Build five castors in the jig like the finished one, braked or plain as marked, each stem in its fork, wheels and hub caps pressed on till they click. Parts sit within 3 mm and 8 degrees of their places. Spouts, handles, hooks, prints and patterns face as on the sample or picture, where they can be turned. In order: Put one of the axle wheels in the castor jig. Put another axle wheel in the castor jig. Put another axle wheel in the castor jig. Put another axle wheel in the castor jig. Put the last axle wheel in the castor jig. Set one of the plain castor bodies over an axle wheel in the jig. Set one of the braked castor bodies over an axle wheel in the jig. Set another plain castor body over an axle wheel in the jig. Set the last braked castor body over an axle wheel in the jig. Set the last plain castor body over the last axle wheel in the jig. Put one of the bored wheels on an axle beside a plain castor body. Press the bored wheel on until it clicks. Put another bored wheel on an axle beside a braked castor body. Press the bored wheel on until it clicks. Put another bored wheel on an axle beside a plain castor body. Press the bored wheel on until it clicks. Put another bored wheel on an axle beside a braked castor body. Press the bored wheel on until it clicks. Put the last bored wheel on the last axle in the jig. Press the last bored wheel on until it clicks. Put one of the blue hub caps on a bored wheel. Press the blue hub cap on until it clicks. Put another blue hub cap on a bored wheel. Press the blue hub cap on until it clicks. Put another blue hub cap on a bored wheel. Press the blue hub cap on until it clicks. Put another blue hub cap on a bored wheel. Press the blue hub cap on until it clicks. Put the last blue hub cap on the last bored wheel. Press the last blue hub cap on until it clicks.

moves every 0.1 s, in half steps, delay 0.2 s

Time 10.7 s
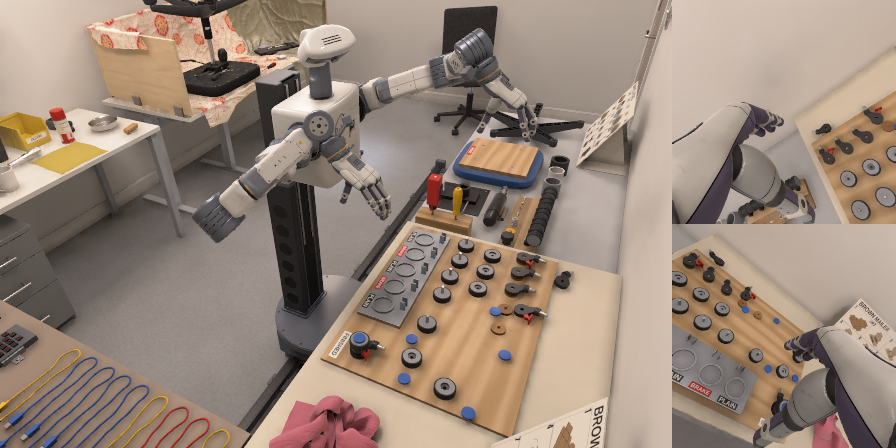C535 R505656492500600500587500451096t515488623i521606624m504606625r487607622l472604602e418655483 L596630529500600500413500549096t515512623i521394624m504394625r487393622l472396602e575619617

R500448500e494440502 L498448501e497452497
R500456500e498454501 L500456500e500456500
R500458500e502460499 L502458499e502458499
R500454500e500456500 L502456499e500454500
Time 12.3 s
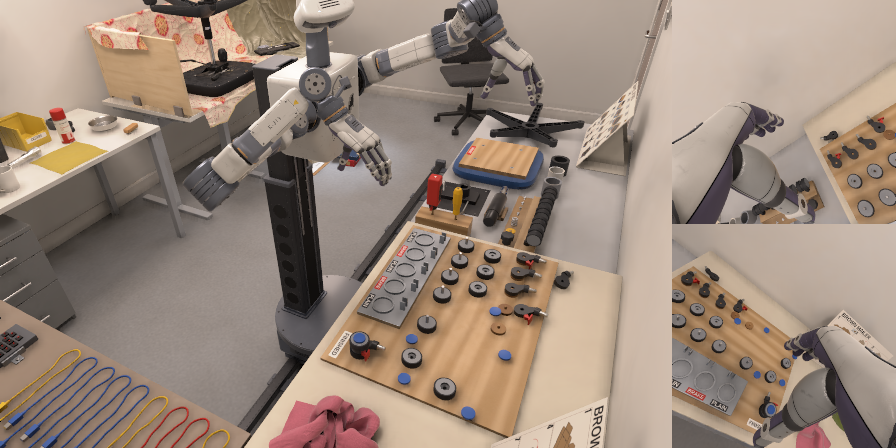C535 R505634492500600500587500451096t515488623i521606624m504606625r487607622l472604602e419632483 L595608530500600500413500549096t515512623i521394624m504394625r487393622l472396602e575596617

B500483468
B501477457
B502472448
L498500494 B503467440
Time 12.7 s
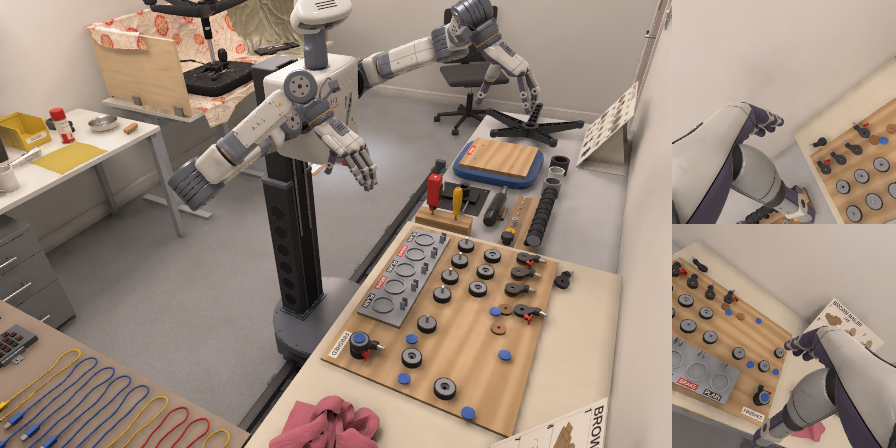C535 R494633486500600500584500445096t515488623i521606624m504606625r487607622l472604602e409632482 L587608517500600500416500555096t515512623i521394624m504394625r487393622l472396602e573596608

B505463433
B507460428
B510458424
B513457421
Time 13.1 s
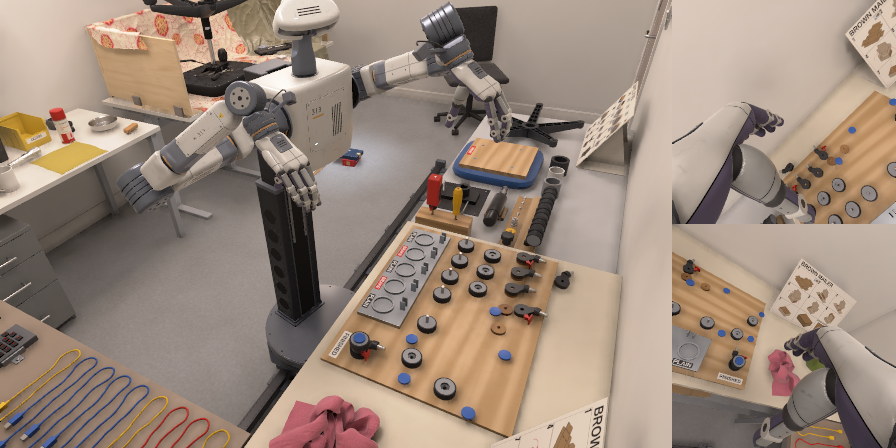C535 R463634469500600500572500431096t515488623i521606624m504606625r487607622l472604602e381632482 L560608482500600500428500569096t515512623i521394624m504394625r487393622l472396602e564596577

B515457419
B517458420
B519462424
B520466430
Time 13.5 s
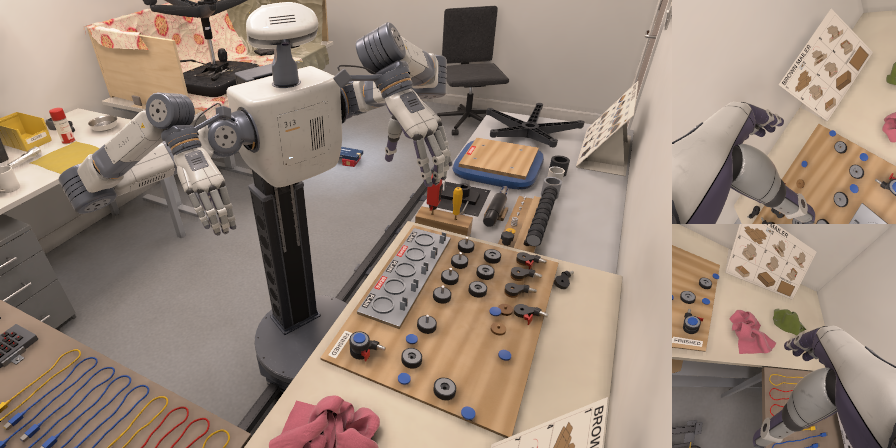C535 R422634454500600500554500416096t515488623i521606624m504606625r487607622l472604602e346633486 L519608444500600500446500584096t515512623i521394624m504394625r487393622l472396602e545596536

B520470435
B519474441
B516479450
B514484460
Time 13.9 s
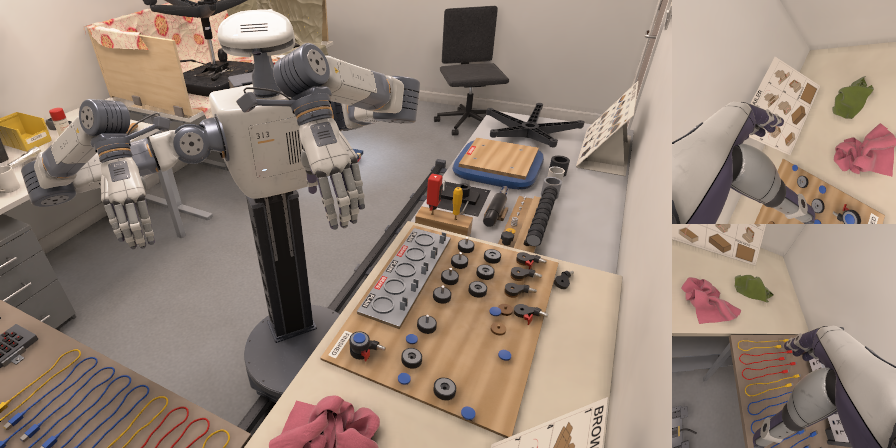C535 R388634448500600500536500407096t515488623i521606624m504606625r487607622l472604602e319633495 L481608418500600500464500593096t515512623i521394624m504394625r487393622l472396602e524596502

B511490471
B506494483
B502497493
R503498503
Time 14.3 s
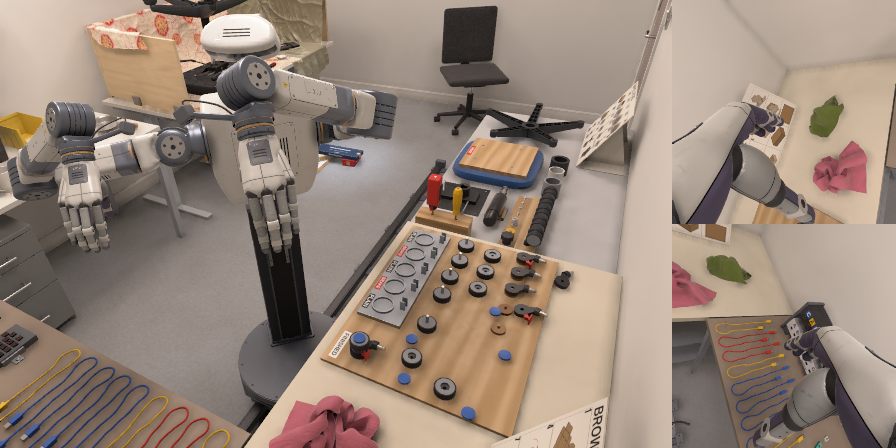C535 R371634446501600500525500403096t515488623i521606624m504606625r487607622l472604602e306632503 L460608407500600500475500597096t515512623i521394624m504394625r487393622l472396602e511596483

hold
hold
hold
hold
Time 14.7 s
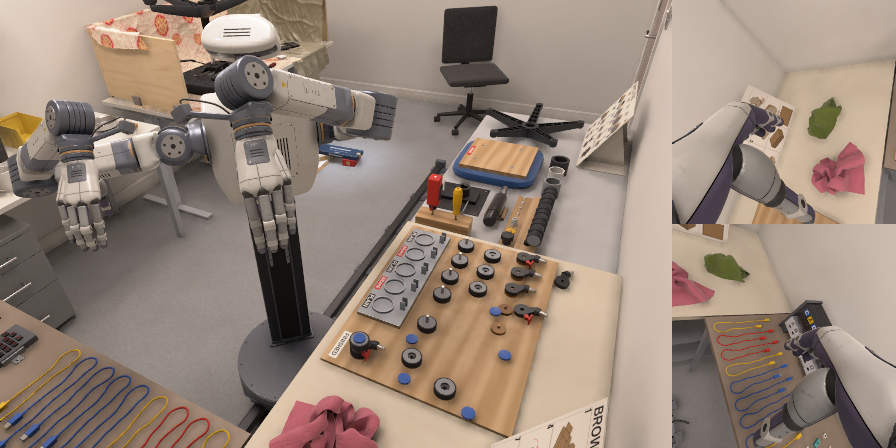C535 R371634447500600500525500403096t515488623i521606624m504606625r487607622l472604602e304632504 L460608407500600500475500597096t515512623i521394624m504394625r487393622l472396602e509596482

hold
hold
hold
Lr500502501
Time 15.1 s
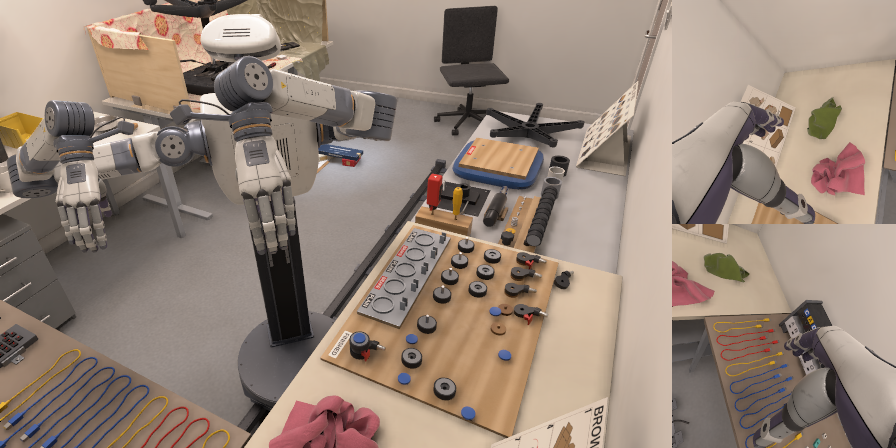C535 R370634447500600500525500403096t515488623i521606624m504606625r487607622l472604602e304632504 L460608407500600500475500597096t515512623i521394624m504394625r487393622l472396602e509596482

Li501500500m501500500r500525500l501510505
Li502500500m502500500r501555484l504540505
Li502500500r502559458l507562483
Lr502538446l506551456
Lr501512463l503524456
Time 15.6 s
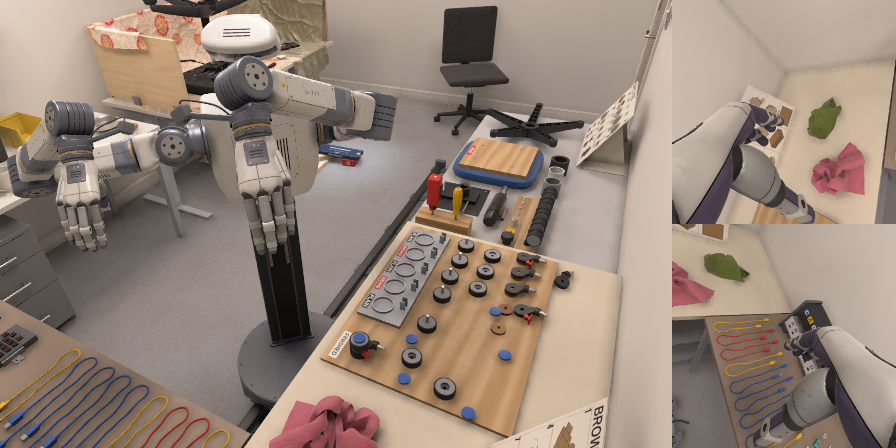C535 R370634447500600500525500403096t515488623i521606624m504606625r487607622l472604602e304632504 L460608407500600500475500597096t515512623i522395624m505394625r488422620l473411609e509596482

Lr501501485l500502474
Lr500499497l500500494
Lr500500498l501500498
L502504499l501500498
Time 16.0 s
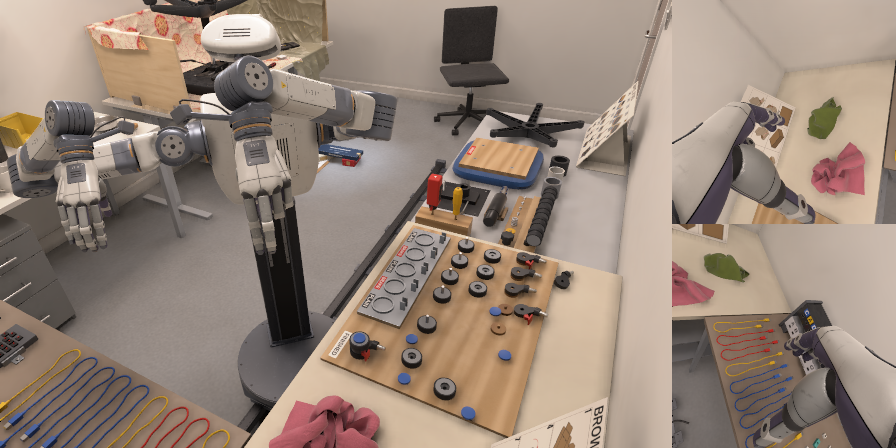C535 R371634447500600500525500403096t515488623i521606624m504606625r487607622l472604602e304632504 L460608407500600500475500597096t515512623i523394624m506394625r490460568l478462563e509596482

L506510498501502502500
L509520495501504504500
L514530492505506507500
L522542490505506509500e529540491
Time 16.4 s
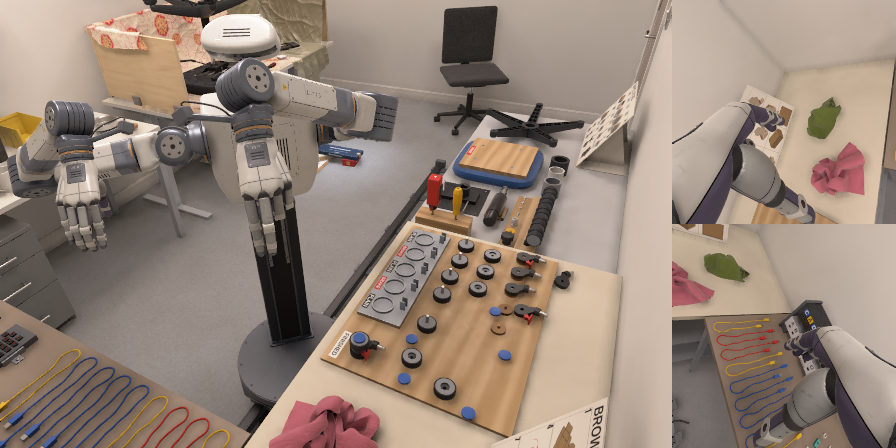C535 R370634447500600500525500403096t515488623i521606624m504606625r487607622l472604602e304632504 L460609407499600500476500597096t515512623i523394624m506394625r490460566l479461560e510596482

L528550489506508510500e537556490
L532560488505508513500e544562492
L537570490506508515500e549570494
L544578492506508517500e556580500
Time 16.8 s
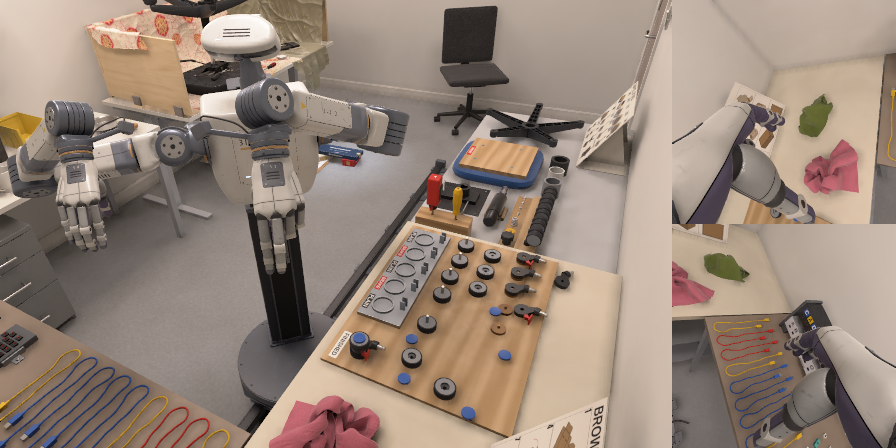C535 R370634447500600500525500403096t515488623i521606624m504606625r487607622l472604602e304632504 L464618405493600504481495598096t515512623i523394624m506394625r490460566l479461560e515603480

L549584494505510518500e557590504
L557592498505508518500e560596511
L563600502503506518500e564602521
L569602508503504518500e563606531
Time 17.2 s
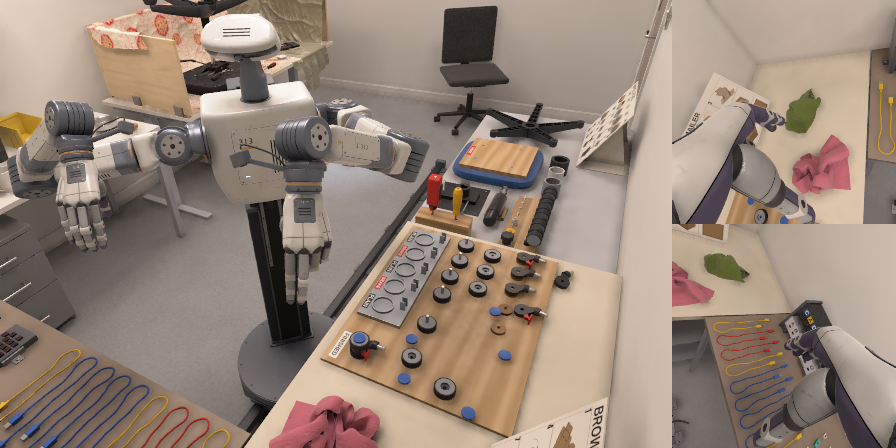C535 R370634447500600500525500403096t515488623i521606624m504606625r487607622l472604602e304632503 L472633404483598508488490599096t515512623i523394624m506394625r490460566l479461560e525618480

L575606516500504517500e564616544
L582606524499502515500e562614556
L585610532499500513500e562608568
L590610540498498511500e560602580
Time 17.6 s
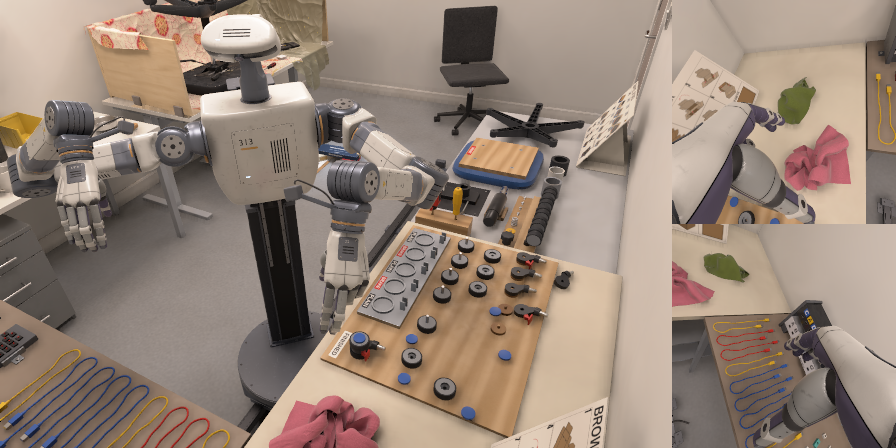C535 R370634447500600500525500403096t515488623i521606624m504606625r487607622l472604602e304632504 L485653406471595509492488599096t515512623i523394624m506394625r490460566l479461560e538639486

L591606549497496508500e556596590
L593604559495496504500e553588600
L591596566493496498500e549576605
L591590575494496496500e545564611
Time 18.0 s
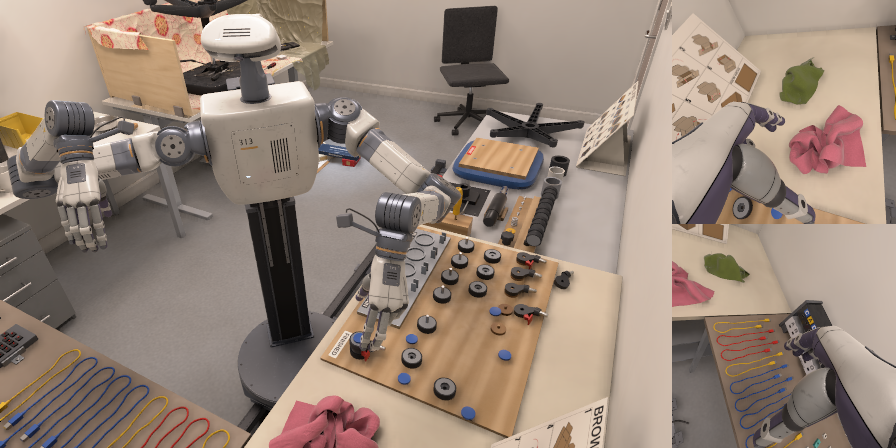C535 R371634447500600500525500403096t515488623i521606624m504606625r487607622l472604602e304632503 L503674414465593507491489599096t515512623i523394624m506394625r490460566l479461560e550660501

L586580580495496491500e541550613
L581572583496496489500e537536612
L573562584497498486500e533524609
L566554584498500484500e529512604
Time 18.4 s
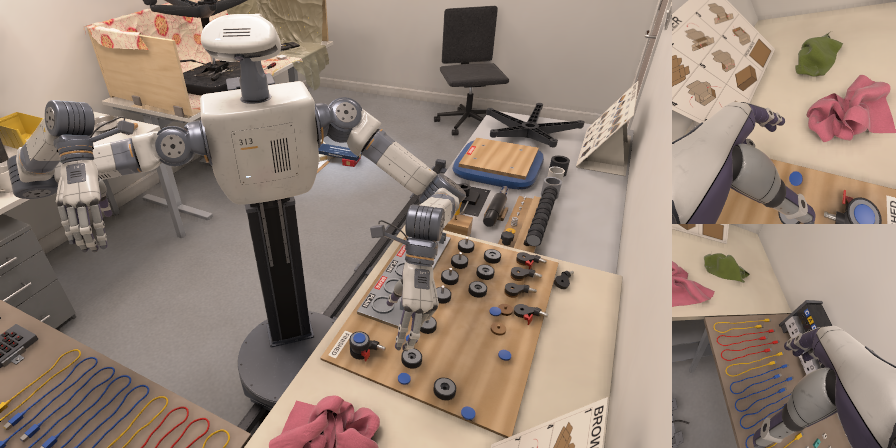C535 R371634447500600500525500403096t515488623i521606624m504606625r487607622l472604602e304632503 L520691428468595502488494599096t515512623i523394624m506394625r490460566l479461560e558673522

L557542581497502482500e526502597
L551534577497504482500e524494590
L542526572499506481500e521488582
L534520566499508481500e517482573
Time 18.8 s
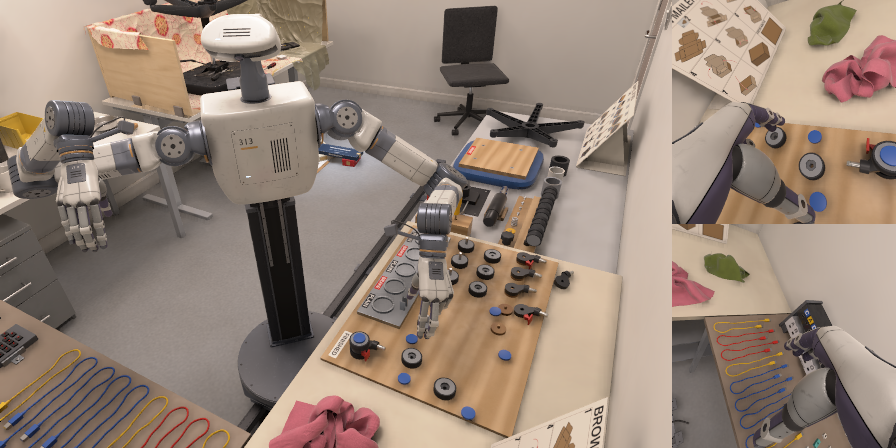C535 R371634447500600500525500403096t515488623i521606624m504606625r487607622l472604602e304632503 L533701444479598499487498599096t515512623i523394624m506394625r490460566l479461560e564676543

L526514556500508483500e515478561
L519510550501508485500e513478551
L515508544501508487500e512478543
L512506536499508487500e509480535
